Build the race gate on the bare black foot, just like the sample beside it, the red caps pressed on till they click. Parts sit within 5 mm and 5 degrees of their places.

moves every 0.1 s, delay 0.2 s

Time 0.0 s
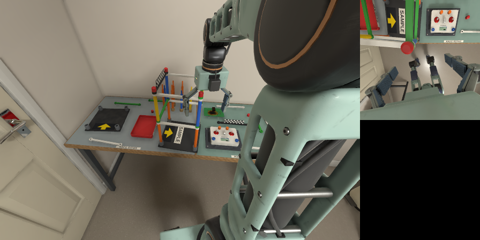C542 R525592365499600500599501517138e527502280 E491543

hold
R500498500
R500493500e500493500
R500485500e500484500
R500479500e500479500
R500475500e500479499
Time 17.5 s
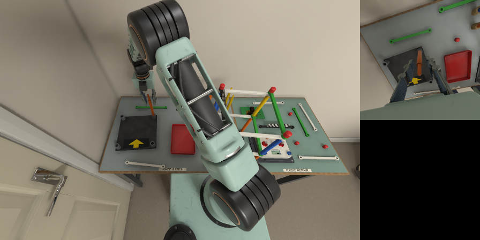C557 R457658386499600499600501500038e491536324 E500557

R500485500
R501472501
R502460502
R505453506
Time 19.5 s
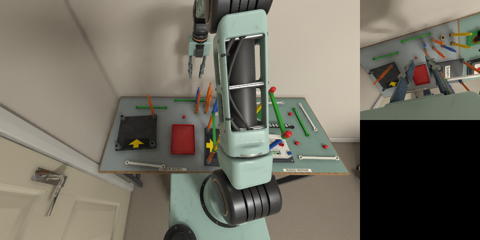C557 R526627407499600500600501500038e526523327 E500557

R534519508
R520521506
R509518504
R502512502
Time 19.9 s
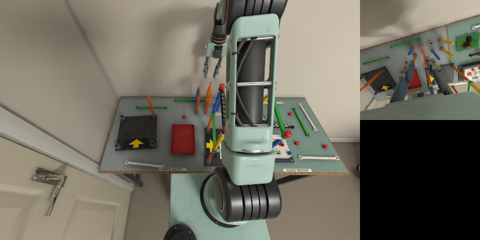C557 R543633410499600500600501500038e533528332 E500557

R500507501
hold
R500501500
hold
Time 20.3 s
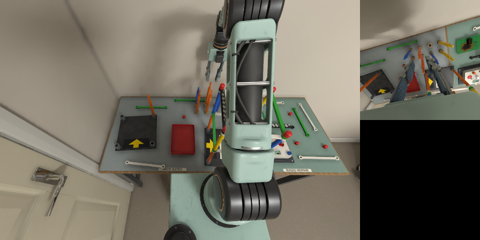C557 R544638411499600500600501500038e533530333 E500557

hold
R500505500
R499512501
R499522501
R499528501
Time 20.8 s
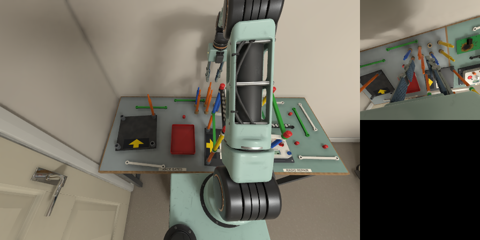C557 R544640411499600500600501500038e533531334 E500557

R500532501
R500534500
R500528500
R500517500
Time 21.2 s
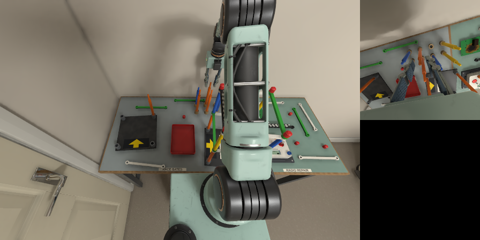C557 R544652412499600500600501500038e533537339 E500557

R500509500
R500505499
hold
R500501500
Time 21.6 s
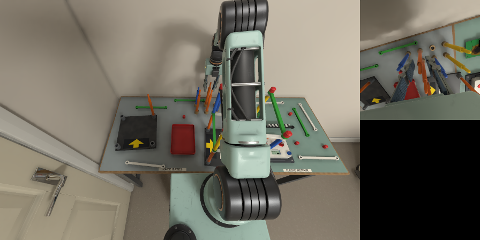C557 R544659412499600500600501500038e533540340 E500557

hold
R500500500
R500500500500500500470
hold
R500500500
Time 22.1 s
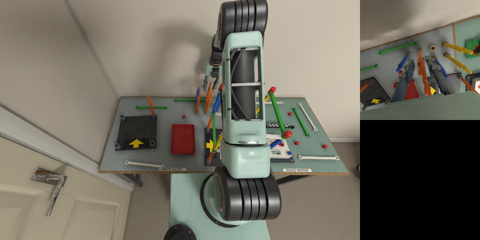C557 R544660412499600500600501500037e533540340 E500557

hold
hold
hold
hold
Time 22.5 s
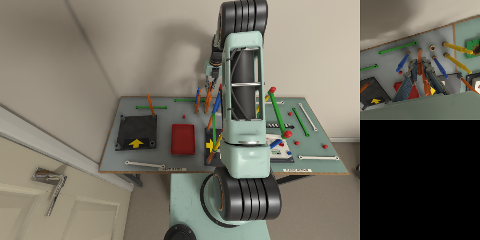C557 R544660412499600500600501500015e533540340 E500557

hold
R500490500
R500481500
R500476500
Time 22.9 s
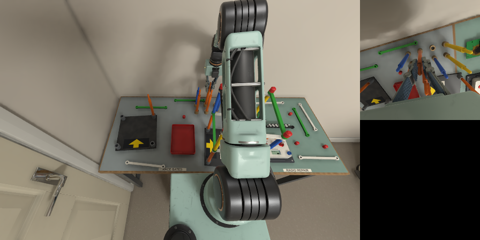C557 R544658412499600500600501500014e533539340 E500557

R500475500
R499467500
R498458499
R496452498
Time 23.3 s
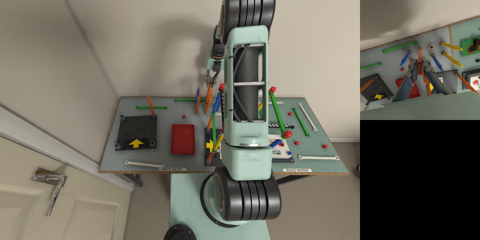C557 R544647411499600500600501500014e533533336 E500557

R494451497
R490452496
R485454495
R476460491
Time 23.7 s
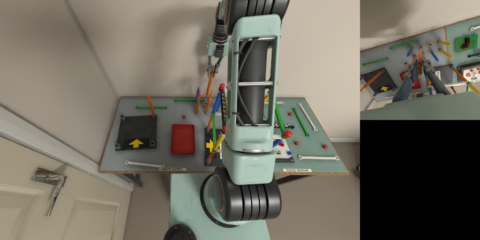C557 R541625410499600500600501500014e532524328 E500557

R467468488
R459481487
R457493486e480492487
R464501489
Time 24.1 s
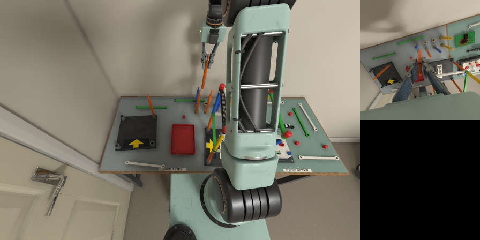C557 R528611406499600500600501500014e527518321 E500557

R473503493
R486502497
hold
hold
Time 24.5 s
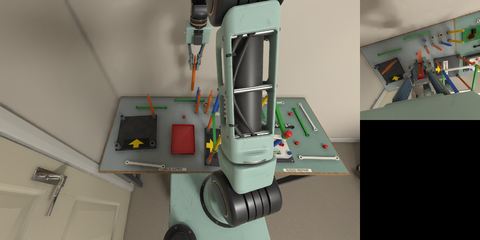C557 R516612402500600500600500500014e521516318 E500557

hold
hold
B500505499
B501513499
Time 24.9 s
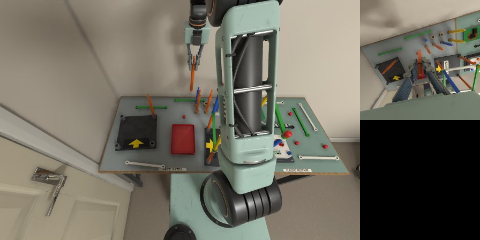C557 R516612402499600500600501500014e521516318 E500557

B501521498
B501523498
B501519498
B501510499
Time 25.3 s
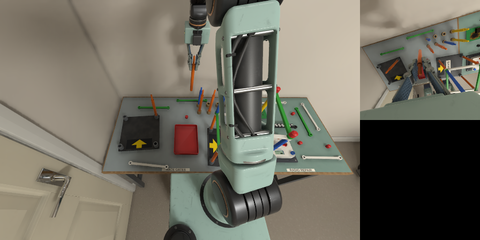C557 R516612402499600500600501500014e522516318 E500557

hold
hold
hold
hold
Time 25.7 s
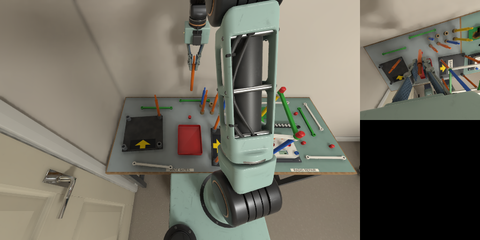C557 R516612402499600500600501500014e521516318 E500557

hold
hold
R489502498
R476505495
R462508493
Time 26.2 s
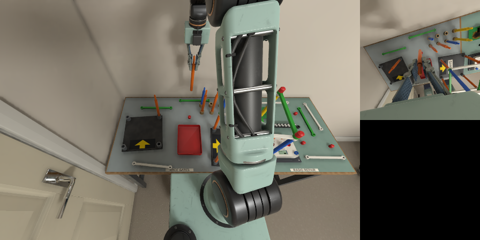C557 R514612402499600500600501500014e521516318 E500557

R453510492
R449512491500497500500
R447512491500494500500
R447511492500493501500
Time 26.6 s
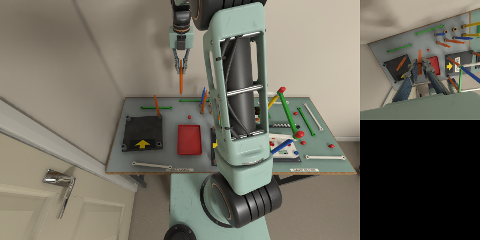C557 R495617398500600499600500501014e513518317 E500557

R447511493500493501500
R447510493500493501500
R446510493500494500500
R447511492501493500500
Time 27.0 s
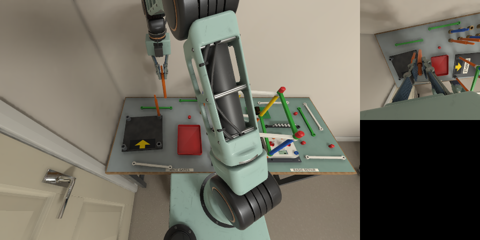C557 R472621395499600499599501512014e504522319 E500557

R448512491501493501500
R448513489500493501500
R449514488500493501500
R449517486500493501500
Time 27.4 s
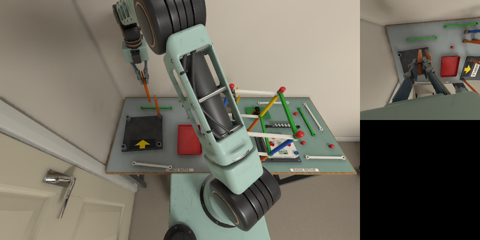C557 R449626391500600499598500522014e494529320 E500557

R451518486500494500500
R453521486500494500500
R455524486500493501500
R464526489501494501500
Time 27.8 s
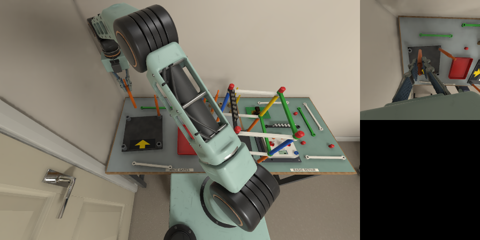C557 R428634384500600499595500531014e482540321 E500557

R476526493501495501500
R488522496
R496516499
R500510500
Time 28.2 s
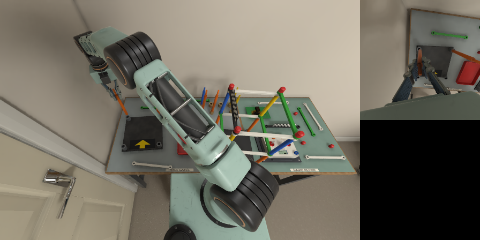C557 R417645381500600499592501538014e476550321 E500557

R500506500500499500500
hold
R500501500
hold
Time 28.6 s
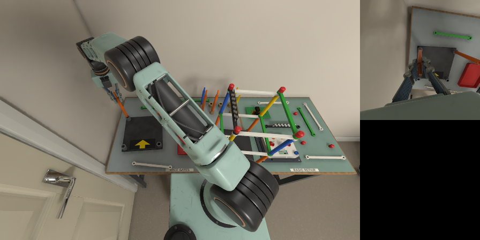C557 R416648381499600499592501539014e475551321 E500557

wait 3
R500501500
R500503501
R500504501
R500505501
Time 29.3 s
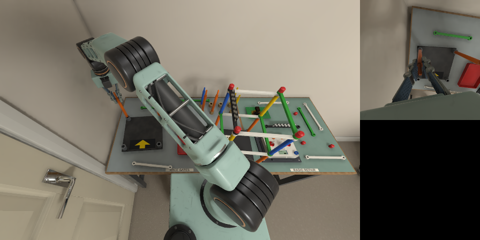C557 R416649381499600499592501539014e475552322 E500557

R500506500
R500506500
R500505500
R500505500
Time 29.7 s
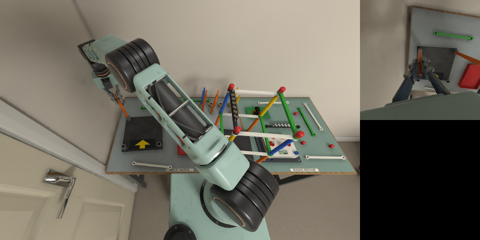C557 R416651381499600499592501539014e475553322 E500557

R500506500
R500506500
R500505500
R500505500
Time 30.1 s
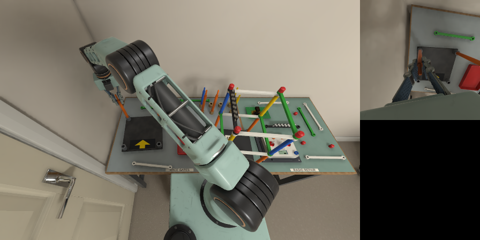C557 R416654381499600499592501539014e475554322 E500557

R500505500
R500506500
R500506500
R500505500
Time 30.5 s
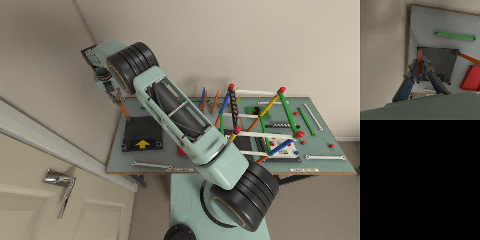C557 R416656381499600499592501539014e474555323 E500557

R500503500
hold
hold
R500500500500500500523
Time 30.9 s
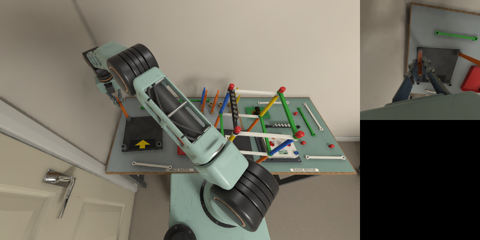C557 R416658381499600499592501539014e474556323 E500557

hold
hold
hold
hold
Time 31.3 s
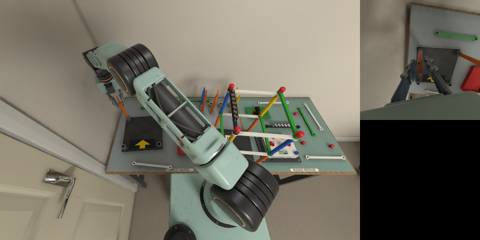C557 R416658381499600499592501539038e474556323 E500557

hold
R500495500
R500485500
R501471500
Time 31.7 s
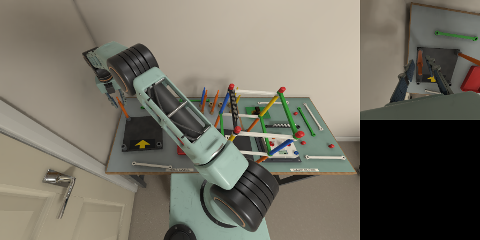C557 R416657381499600499592501539038e474555323 E500557

R502459501
R508453504
R519456508
R532467512
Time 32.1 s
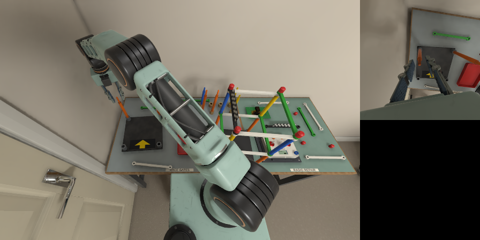C557 R418641382499600500592501539038e477547321 E500557

R543479514
R549488513
R552490512
R552491511e523479498
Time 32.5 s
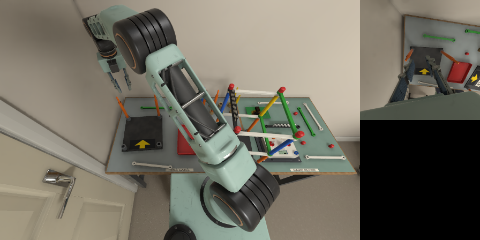C557 R435630387499600500592501539038e488535321 E500557

R551492511
R545493509
R536495507
R522497504
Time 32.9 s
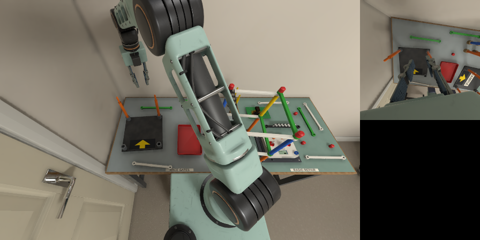C557 R456627392499600500592501539038e498527320 E500557

R509499502
hold
hold
hold
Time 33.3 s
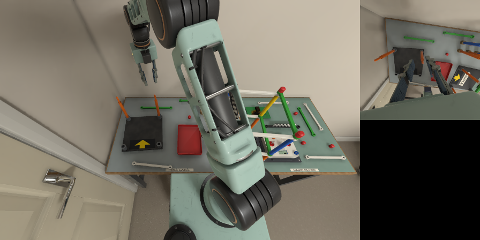C557 R462626393499600500592501539038e501525320 E500557

B498498500
B494492500
B488483500
B483476500
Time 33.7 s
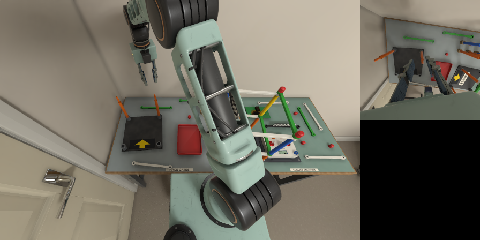C557 R462626393499600500592501539038e501525320 E500557

B480472500
B479471500
B481473500
B484478500
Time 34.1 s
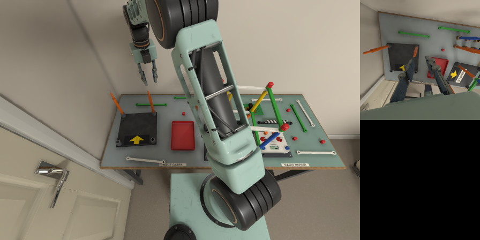C557 R462626393499600500592501539038e501525320 E500557

B490485500
hold
hold
hold
